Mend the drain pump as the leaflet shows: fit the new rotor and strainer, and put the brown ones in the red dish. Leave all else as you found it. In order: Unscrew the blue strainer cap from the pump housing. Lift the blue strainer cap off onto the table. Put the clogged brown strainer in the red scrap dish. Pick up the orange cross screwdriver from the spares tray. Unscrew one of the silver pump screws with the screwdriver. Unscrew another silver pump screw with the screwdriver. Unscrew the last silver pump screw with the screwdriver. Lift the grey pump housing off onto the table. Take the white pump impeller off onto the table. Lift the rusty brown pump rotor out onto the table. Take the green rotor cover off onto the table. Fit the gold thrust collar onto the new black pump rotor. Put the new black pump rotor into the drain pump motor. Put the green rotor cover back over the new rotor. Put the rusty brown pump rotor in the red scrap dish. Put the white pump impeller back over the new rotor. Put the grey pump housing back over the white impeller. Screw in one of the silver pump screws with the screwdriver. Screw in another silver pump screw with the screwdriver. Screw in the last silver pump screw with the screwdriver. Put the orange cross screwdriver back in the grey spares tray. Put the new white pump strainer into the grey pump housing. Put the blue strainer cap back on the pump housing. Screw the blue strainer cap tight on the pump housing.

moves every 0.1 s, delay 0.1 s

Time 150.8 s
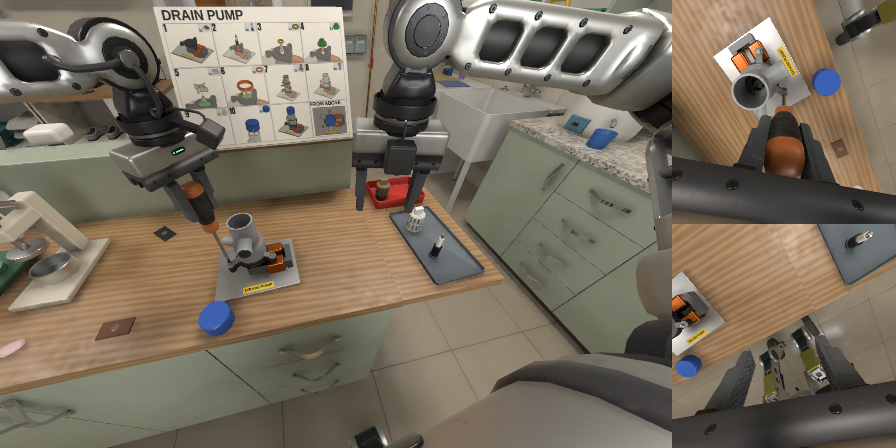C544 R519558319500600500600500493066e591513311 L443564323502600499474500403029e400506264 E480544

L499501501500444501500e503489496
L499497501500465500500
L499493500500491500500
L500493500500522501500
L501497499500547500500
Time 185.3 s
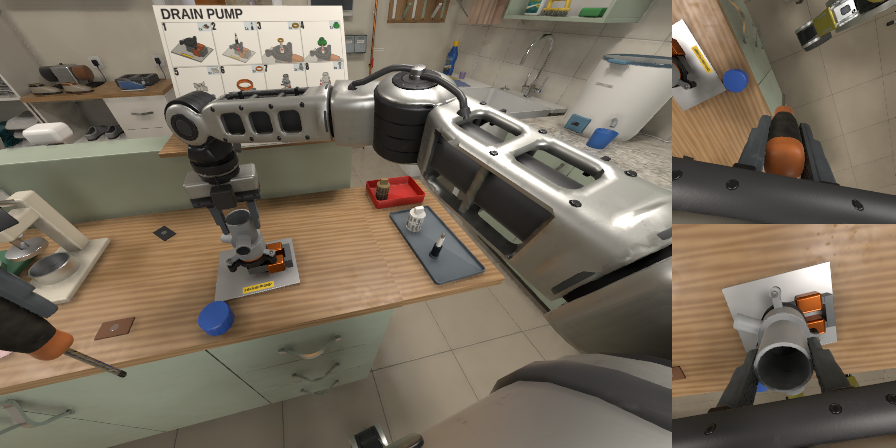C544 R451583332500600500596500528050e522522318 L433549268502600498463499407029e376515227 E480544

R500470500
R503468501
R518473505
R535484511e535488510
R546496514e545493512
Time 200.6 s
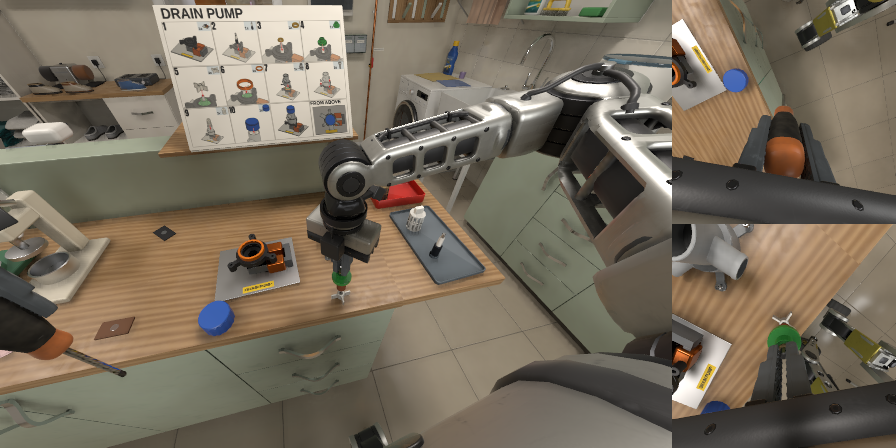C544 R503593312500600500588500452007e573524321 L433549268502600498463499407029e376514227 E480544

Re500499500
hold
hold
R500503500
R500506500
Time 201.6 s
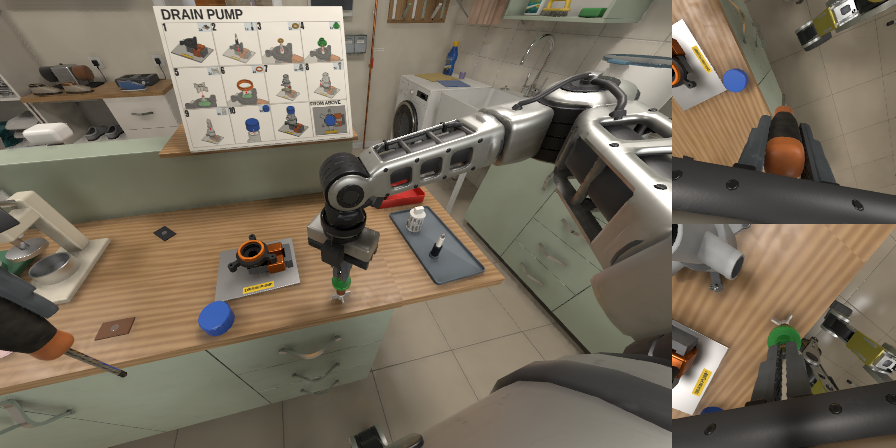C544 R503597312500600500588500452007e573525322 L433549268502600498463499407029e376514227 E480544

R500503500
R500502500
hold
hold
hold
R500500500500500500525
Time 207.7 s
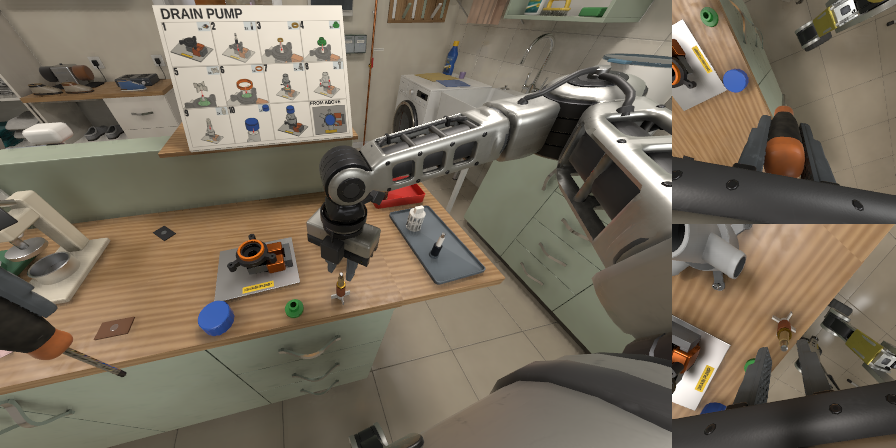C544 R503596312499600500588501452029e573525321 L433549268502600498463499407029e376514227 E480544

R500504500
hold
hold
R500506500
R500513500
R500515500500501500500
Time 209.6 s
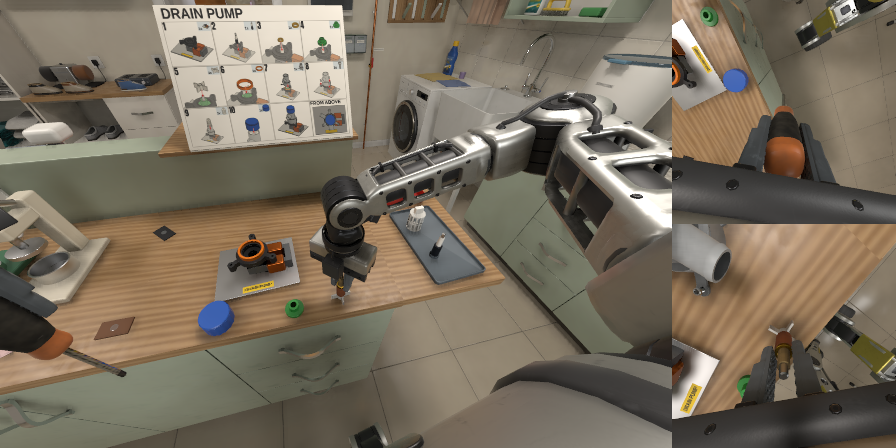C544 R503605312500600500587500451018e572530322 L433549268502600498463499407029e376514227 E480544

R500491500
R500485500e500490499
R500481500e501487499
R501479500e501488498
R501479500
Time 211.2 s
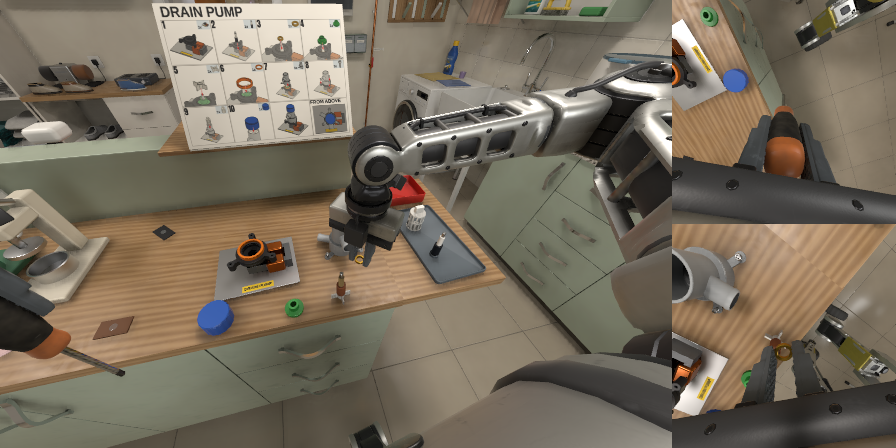C544 R517589319499600500587501451018e589522314 L433549268502600498463499407029e376514227 E480544

R549499523
R549500523
R549500523
R548502523
R548504523
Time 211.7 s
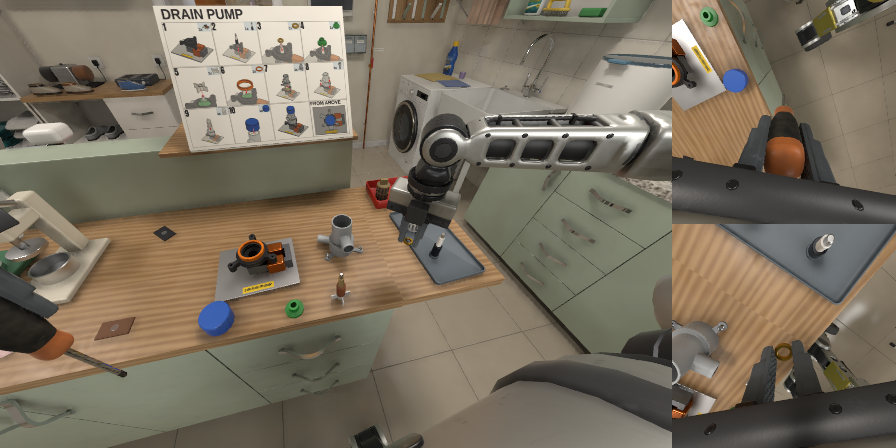C544 R546590333499600500587500451018e608527299 L433549268502600498463499407029e376514227 E480544

R546505522
R542505520
R532505515
R520503509
R509501505
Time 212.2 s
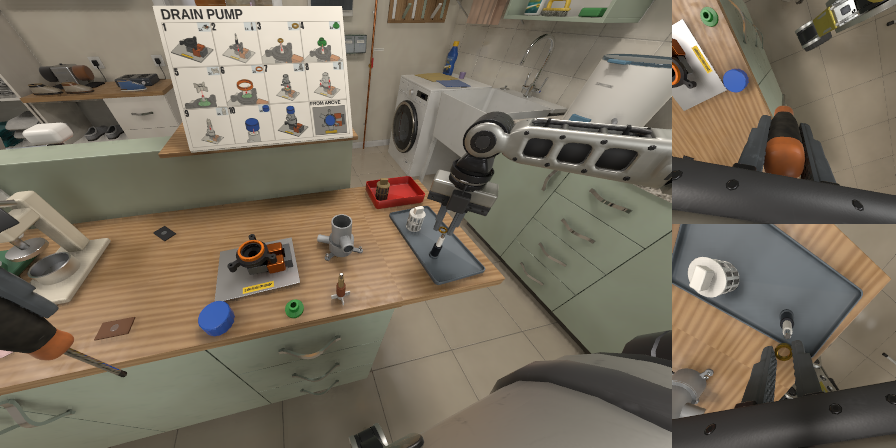C544 R563592341499600500587500452018e615529290 L433549268502600498463499407029e376514227 E480544

R503500502
hold
hold
R500506499
R500512499
R500514500
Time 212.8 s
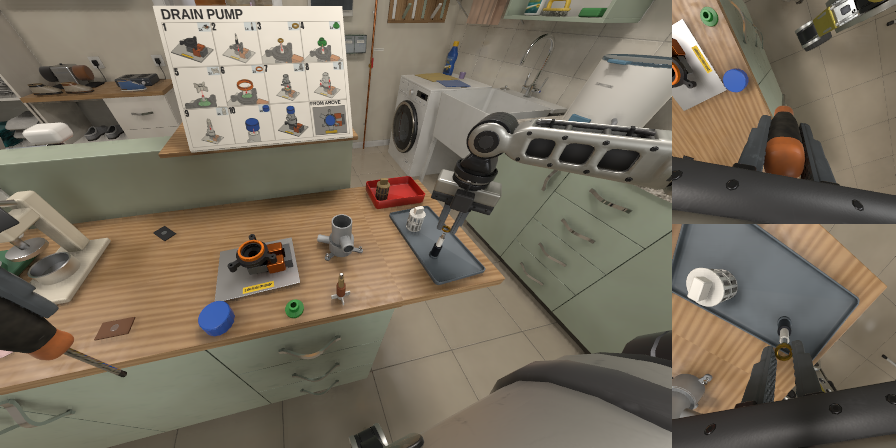C544 R564594341500600500587500451018e615530290 L433549268502600498463499407029e376514227 E480544

R500513500
R499512500
R500511500
R500513501
R500515500
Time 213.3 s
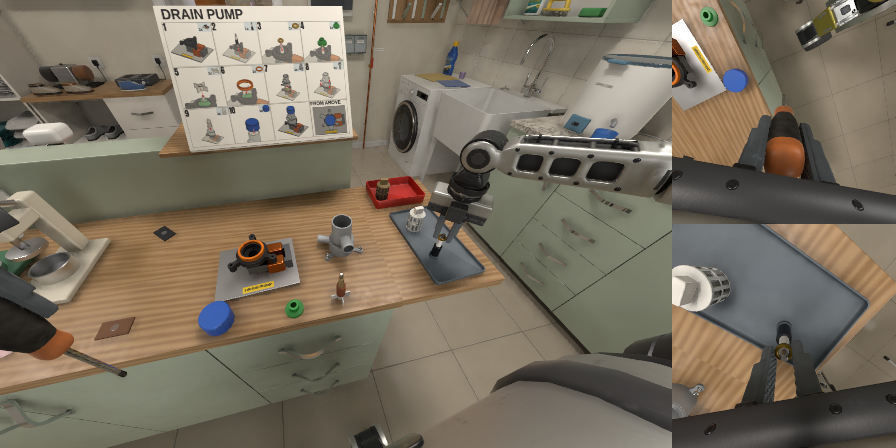C544 R564602341500600500587500452018e614531291 L433549268502600498463499407029e376514227 E480544

R500513500
R500509500
R500505500
R500501500501500500510e500496501 Le500500500
R500500500500500500509
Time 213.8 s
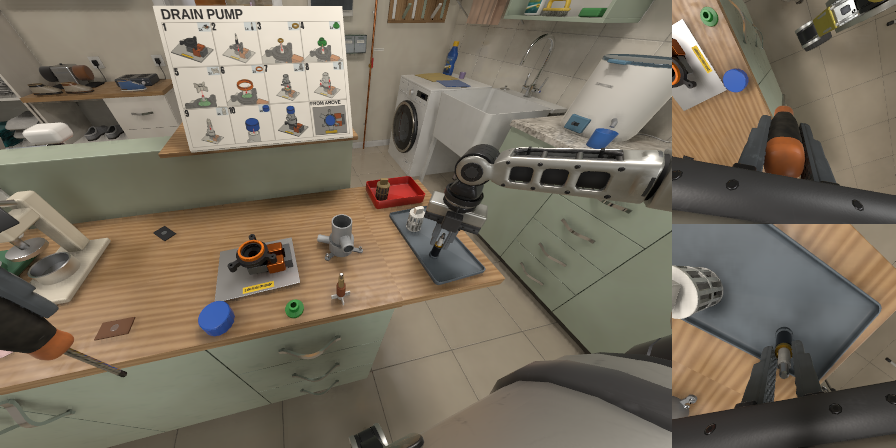C544 R564606341500600500587500452028e613531292 L433549268502600498463499407029e376514227 E480544

R500500500500500500500
hold
hold
hold
R500492500
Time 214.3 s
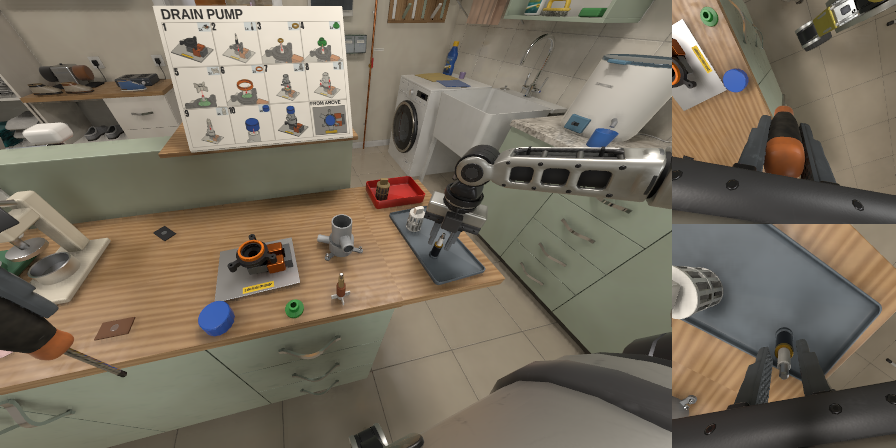C544 R564606341500600500587500452027e613530292 L433549268502600498463499407029e376514227 E480544

R500484500
R500482500
R500485500
R500492500
hold
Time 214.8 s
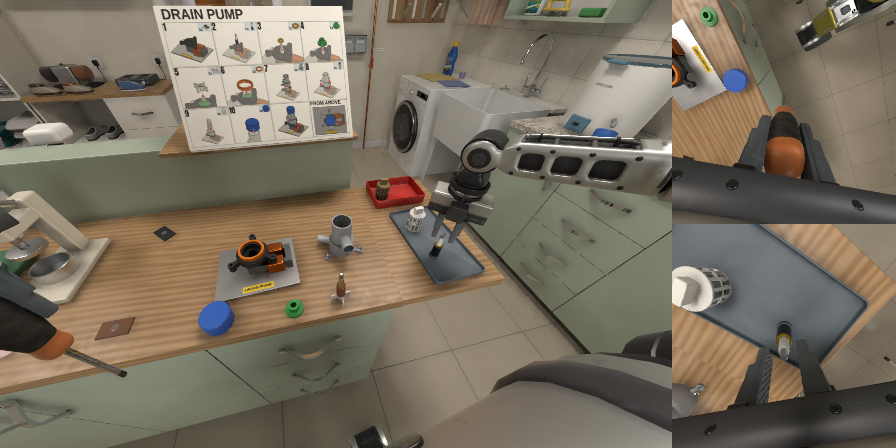C544 R564599341500600500587500451027e614530291 L433549268502600498463499407029e376514227 E480544

hold
R500500500500500500472
hold
hold
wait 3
R500494500
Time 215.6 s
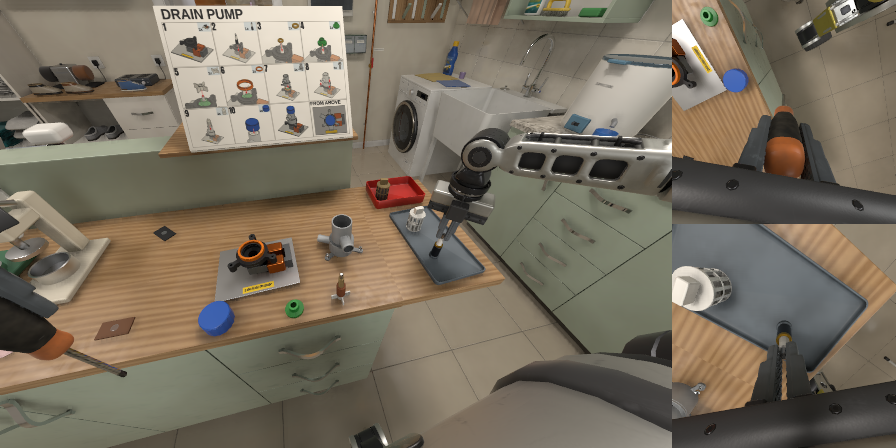C544 R564599341500600500587500451007e614530291 L433549268502600498463499407029e376514227 E480544

R500487500
R500481500
R500476500
R500464500
R498455499
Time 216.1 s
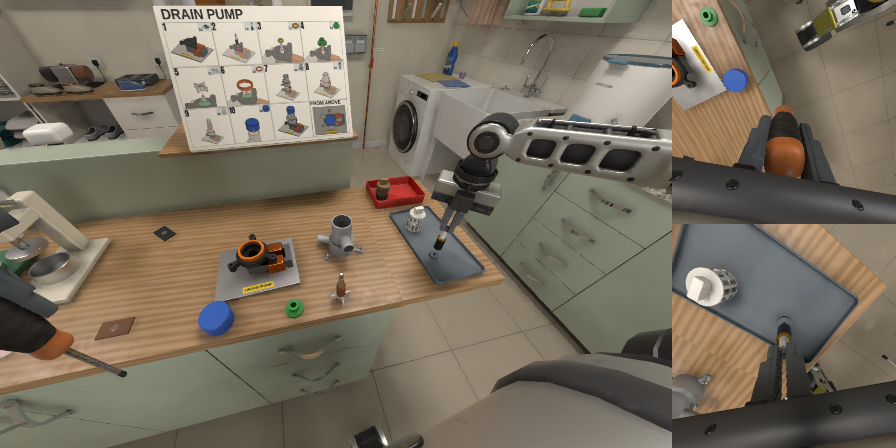C544 R564587341500600500587500451007e615528289 L433549268502600498463499407029e376514227 E480544

R490453499
R479457498
R462470497
R449483496e474482530
R442493496e470481531
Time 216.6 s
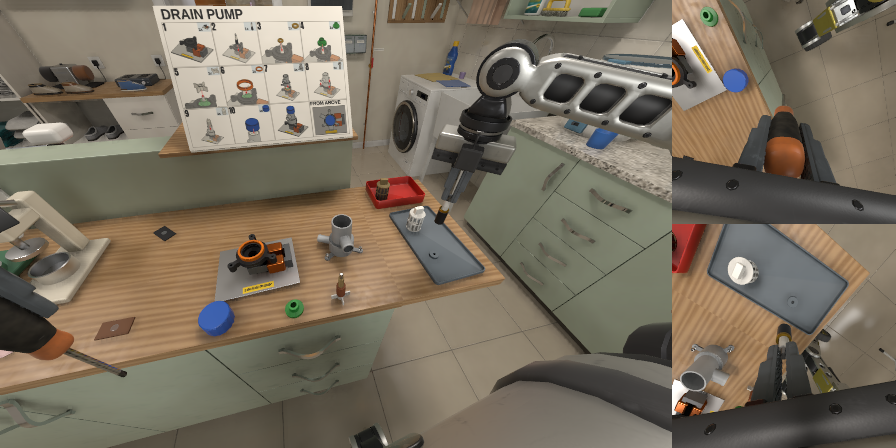C544 R552568340500600500587500451007e607522299 L433549268502600498463499407029e376514227 E480544

R441498496e464485532
R440501495e460487531
R440502495e457487528
R440502495
R440501495
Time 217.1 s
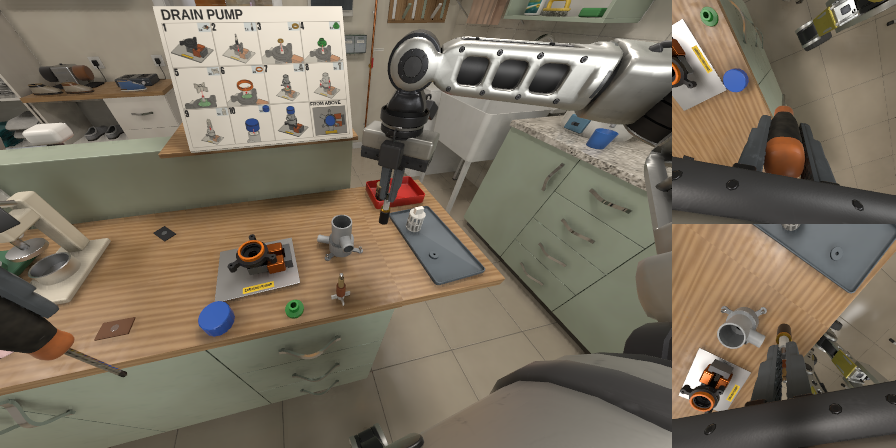C544 R519568337500600500587500451007e585514315 L433549268502600498463499407029e376514227 E480544

R441501495
R441501495
R441501496e445495510
R441501496e444494505
R443503496
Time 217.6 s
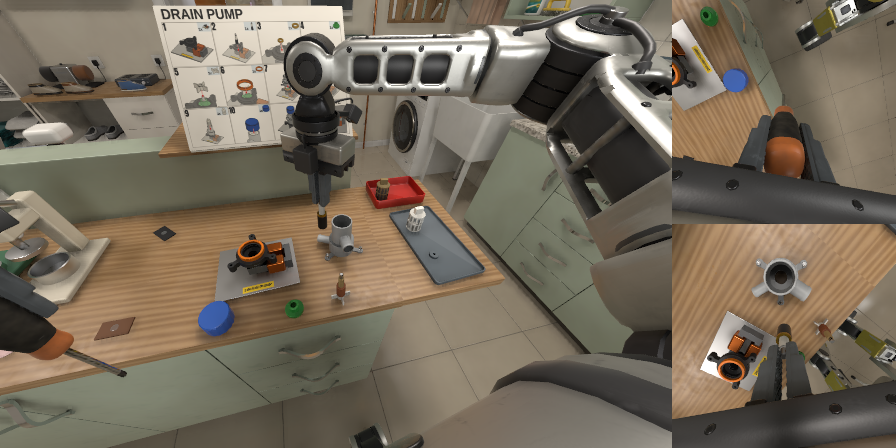C544 R486568334500600500587500451007e554511322 L433549268502600498463499407029e376514227 E480544

R447506496
R455509497
R462512498
R466516498
R469517498
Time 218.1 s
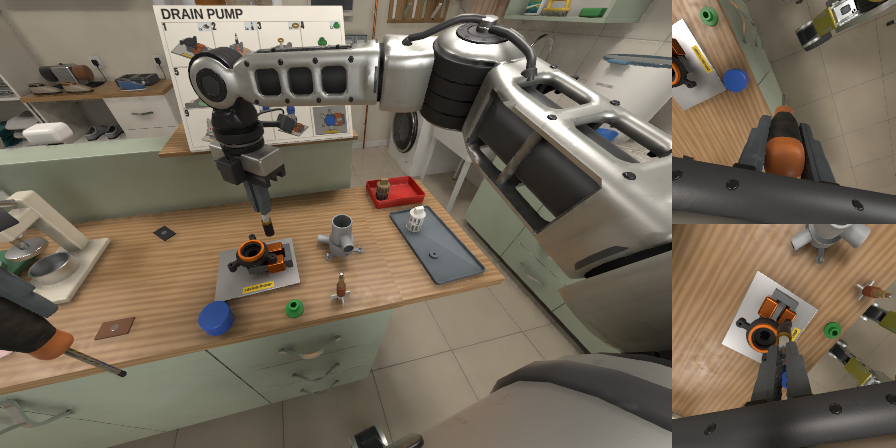C544 R461573332500600500587500451007e530516320 L433549268502600498463499407029e376514227 E480544

R476515499
R484510500
R492505500
hold
hold
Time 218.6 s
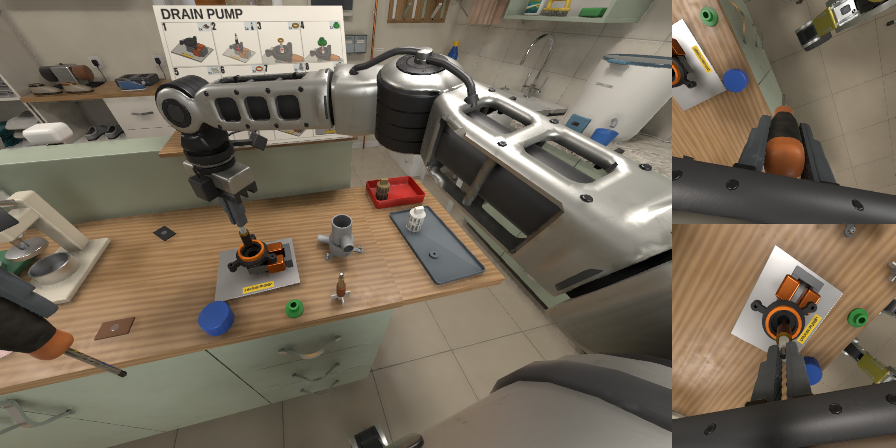C544 R451579331500600500587500451007e522520318 L433549268502600498463499407029e376514227 E480544

hold
hold
R500507500
R500515501e499504500
R500518501
R500516500
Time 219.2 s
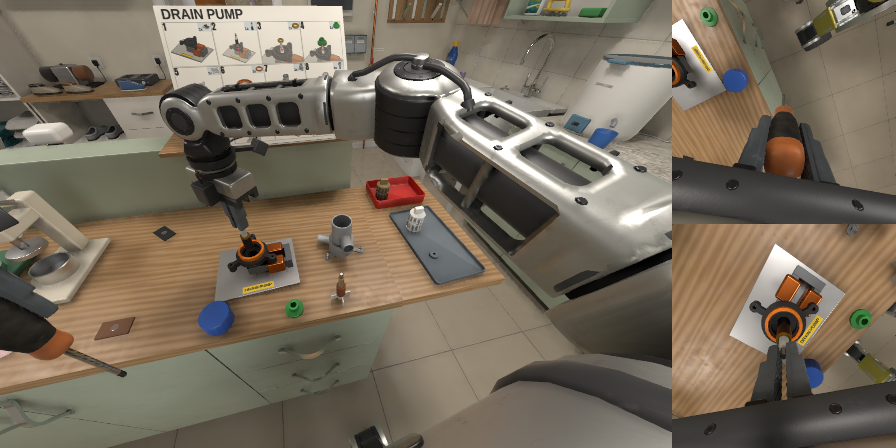C544 R451583332500600500587500451007e522521318 L433549268502600498463499407029e376514227 E480544

R500514500
R500512500
R500513500
R500516500
R500516500
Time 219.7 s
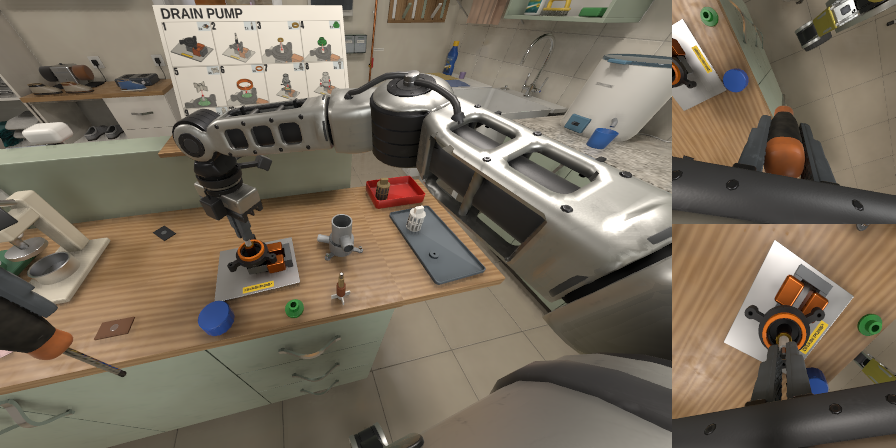C544 R451591332500600500587500451007e521526318 L433549268502600498463499407029e376514227 E480544

R500514500
R500511500
R500508500
R500504500
R500502500
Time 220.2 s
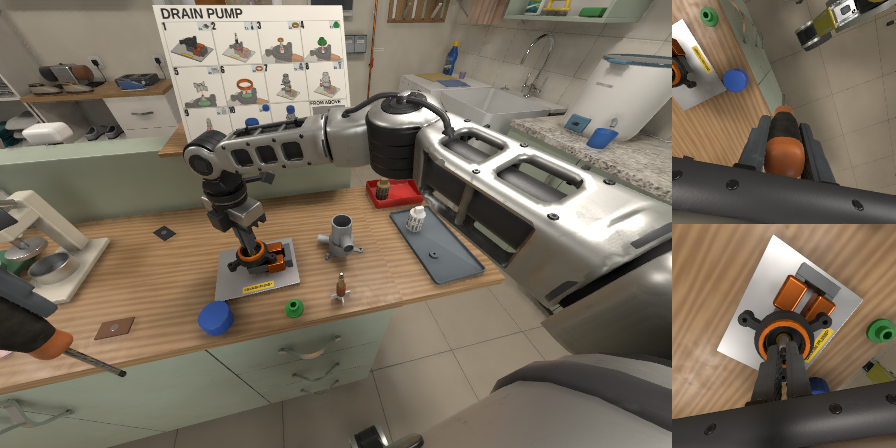C544 R451597332500600500587500451007e521529318 L433549268502600498463499407029e376514227 E480544

hold
hold
hold
R500500500500500500515
hold
hold
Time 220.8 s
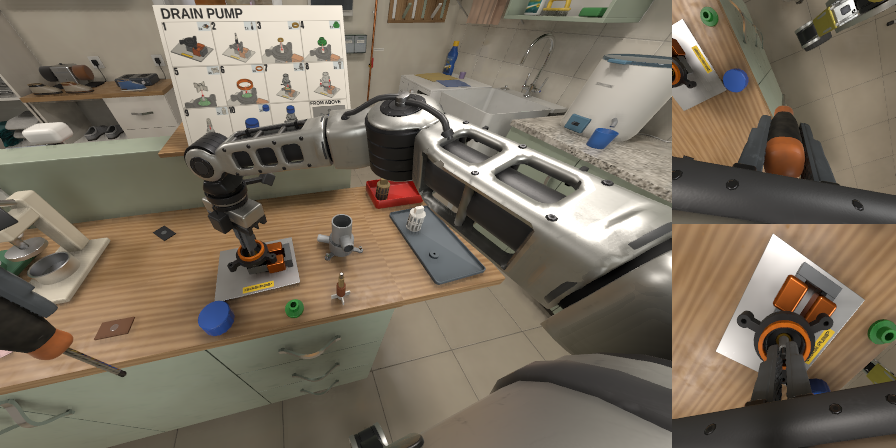C544 R451598332500600500587500451022e521529318 L433549268502600498463499407029e376514227 E480544

hold
R500494499
R501484499
R506479494e508485503
R515481485500500500503e518482506
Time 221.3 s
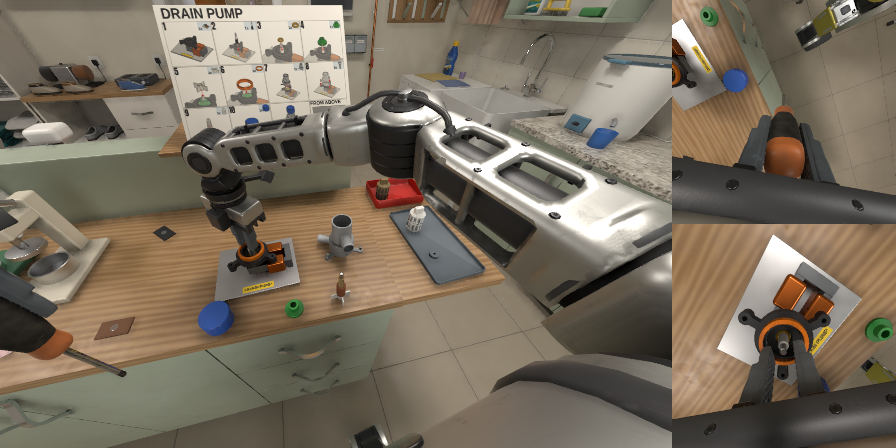C544 R451593331500600501587501452022e523526319 L433549268502600498463499407029e376514227 E480544

R525489475500500500506e528486509
R532499468e532490509
R535506464499500500504e532494508
R536511463e529497506
R532518467
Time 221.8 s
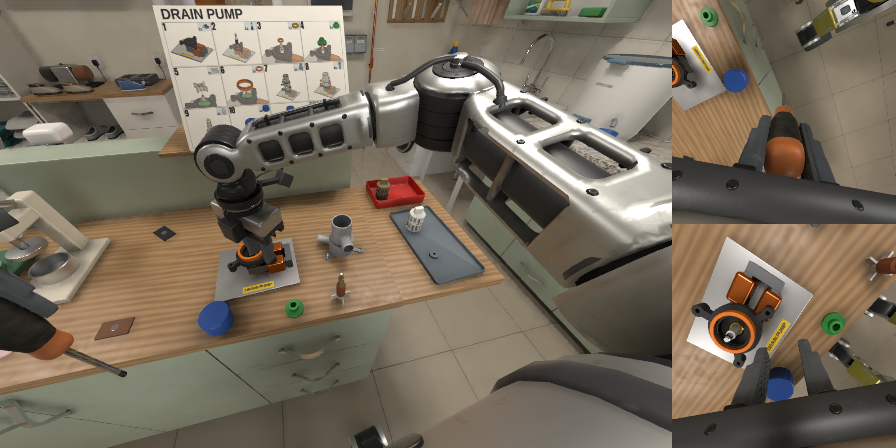C544 R467592316499600500588501452032e539521323 L433550268502600498463499407029e376514227 E480544

R526527473
R519528481
R511523488
R505514494
R502506498
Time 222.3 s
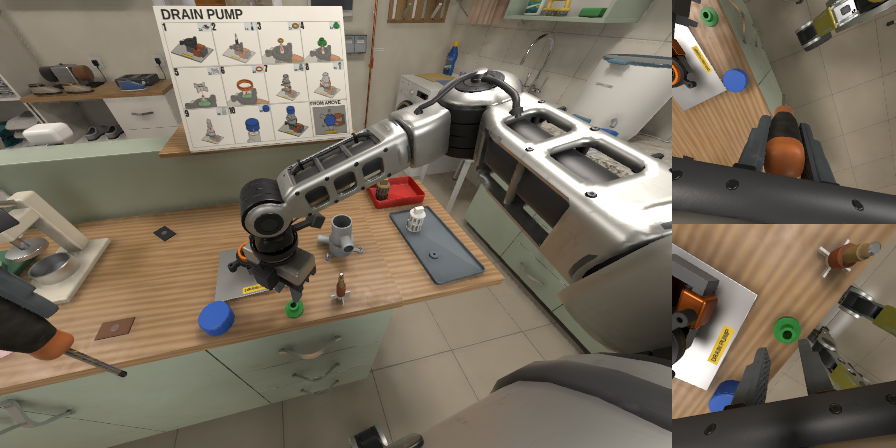C544 R477604305499600500587500452032e543526324 L433549268502600498463499407029e376514227 E480544

hold
hold
hold
R500507500
R500515500
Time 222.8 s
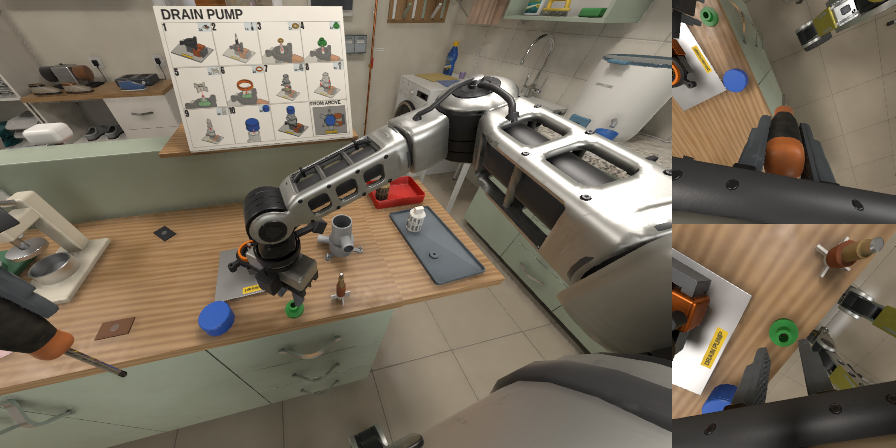C544 R478606305500600500587500452032e543527324 L433549268502600498463499407029e376514227 E480544

R500519500
R500518501
R500514501e495506499
R500511500
R500506500
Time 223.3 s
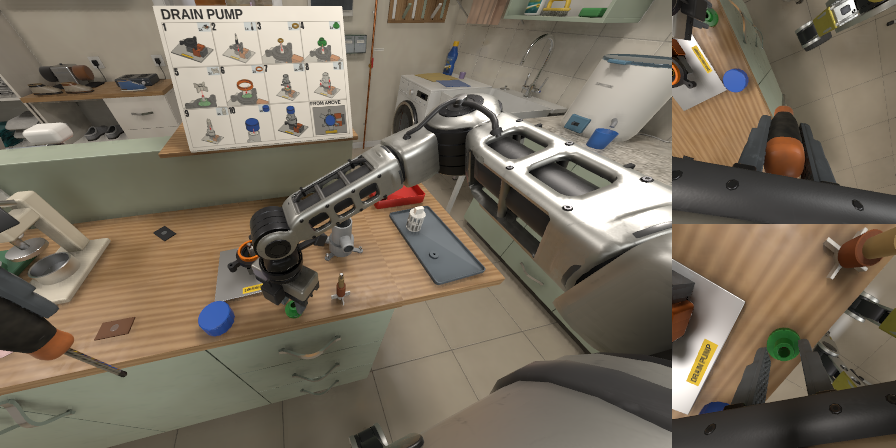C544 R478614305500600500588500452032e542531324 L433549268502600498463499407029e376514227 E480544

hold
hold
R500499500500500500468
hold
hold
R500500500
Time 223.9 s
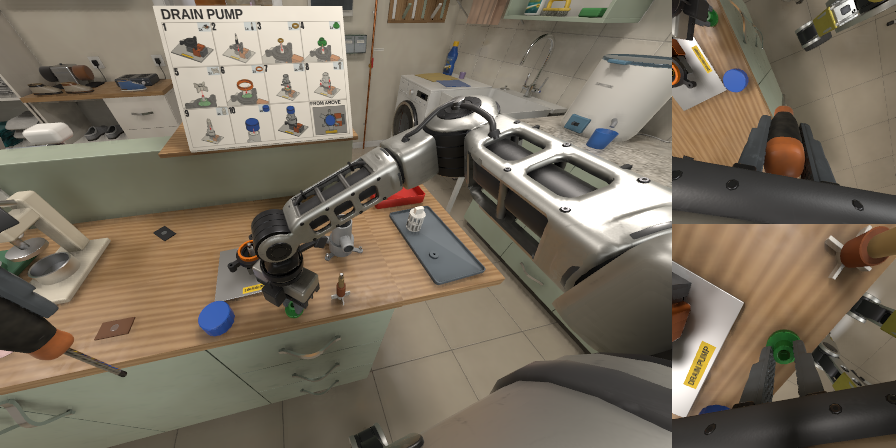C544 R478615305500600500588500452021e542531324 L433549268502600498463499407029e376514227 E480544

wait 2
R500490500
R500478500
R499464501
R497456503
R490456510e497475497
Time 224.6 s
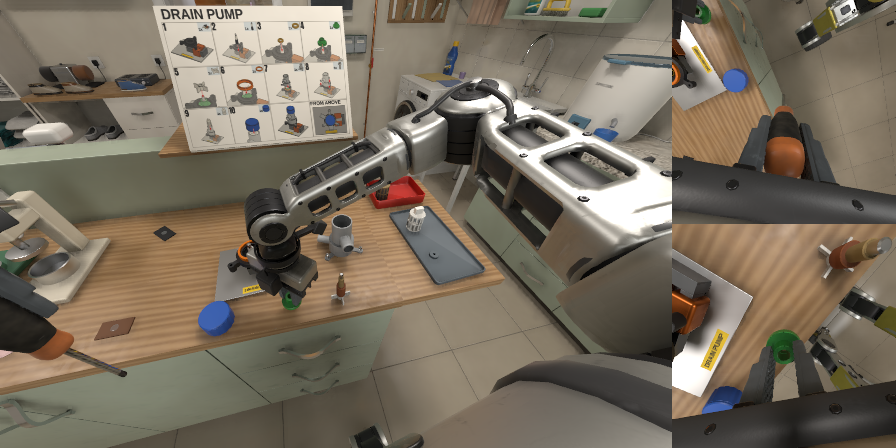C544 R477598306499600500587501452021e544524324 L433549268502600498463499407029e376514227 E480544

R481461518
R473471527
R469481532
R467488534
R467493533
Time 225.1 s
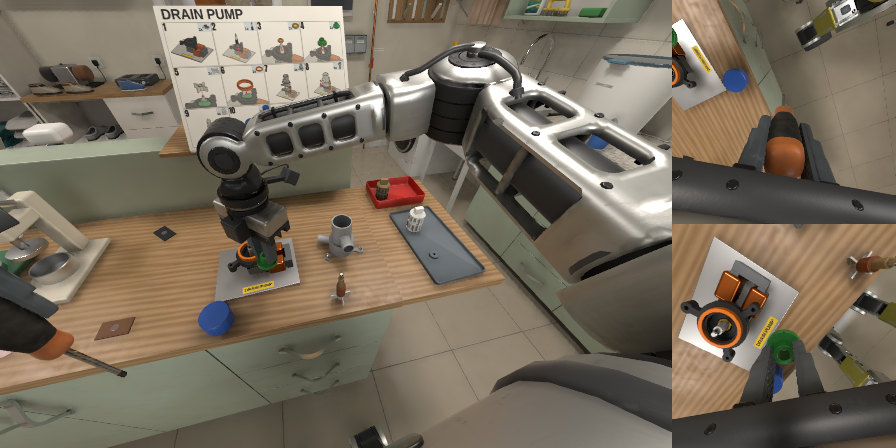C544 R463586320500600499587500452021e534519322 L433549268502600498463499407029e376514227 E480544

R472501529
R477509524
R484512517
R489512511
R495507506
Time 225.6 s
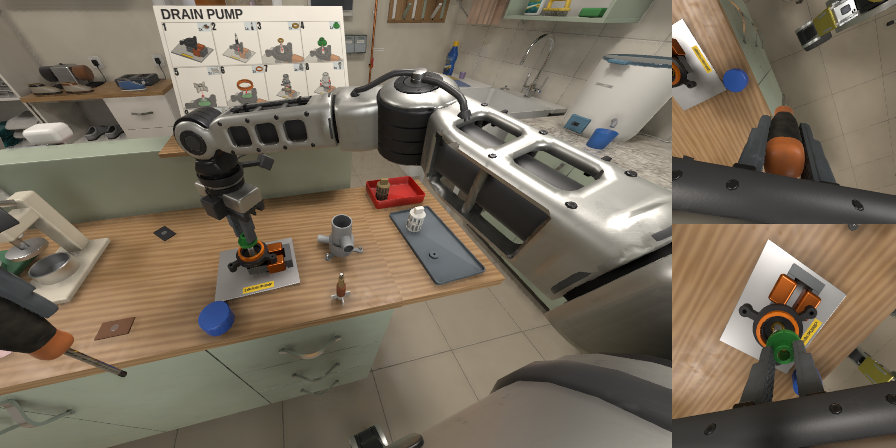C544 R451589331500600499588500452021e522525318 L433549268502600498463499407029e376514227 E480544

R499503502
hold
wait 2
R500502500
R500504500
R500506500e498498499
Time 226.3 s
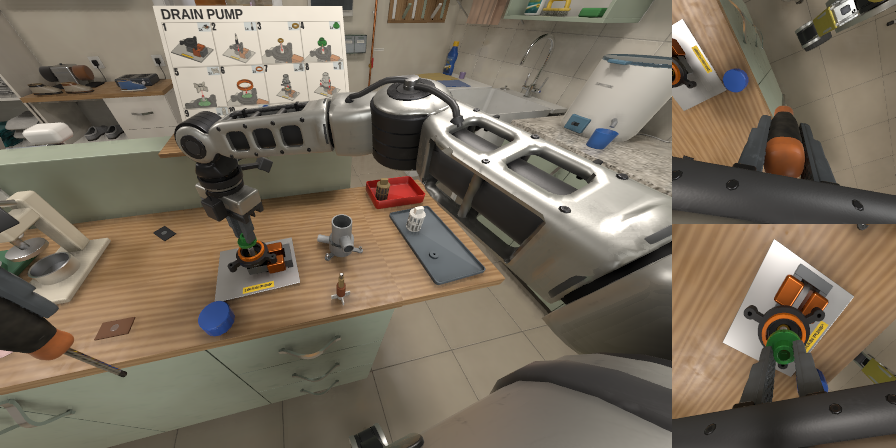C544 R451591332500600500587500452021e522526318 L433549268502600498463499407029e376514227 E480544

R500506500e498498499
R500505500e499502500
R500505500
R500505500
R500504500
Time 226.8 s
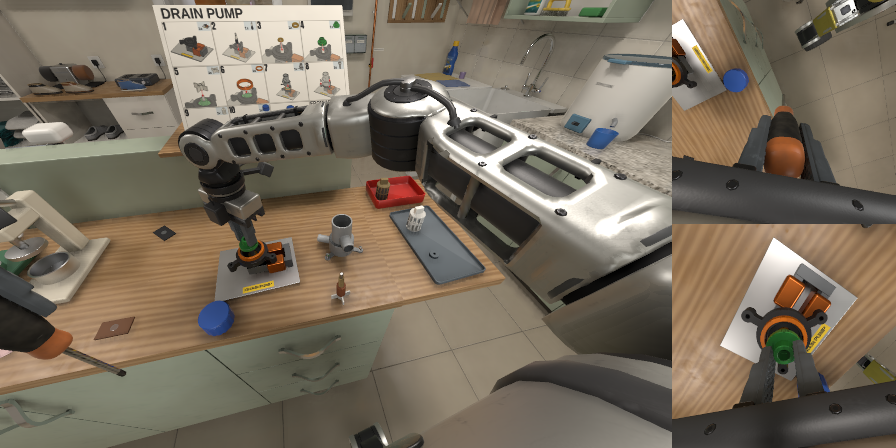C544 R451593332500600500587500452021e521526318 L433549268502600498463499407029e376514227 E480544

R500503500
R500503500
R500503500
R500503500
R500503500
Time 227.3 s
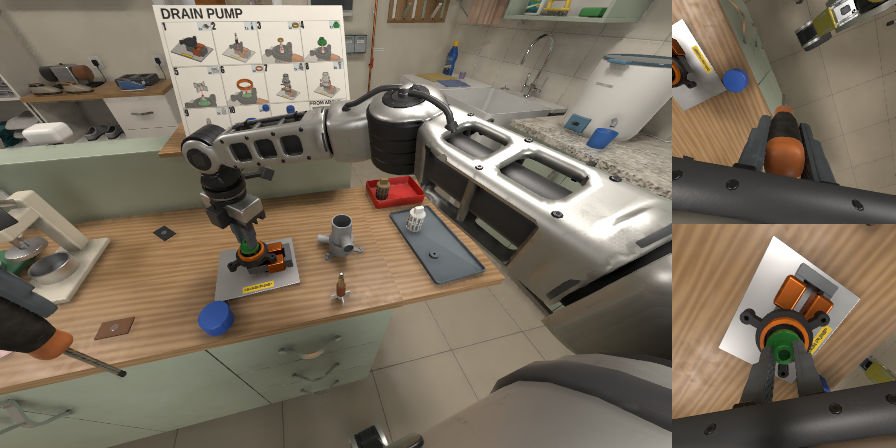C544 R451595332500600500587500452021e521527318 L433549268502600498463499407029e376514227 E480544

R500503500
R500502500
hold
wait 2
R500501500
hold
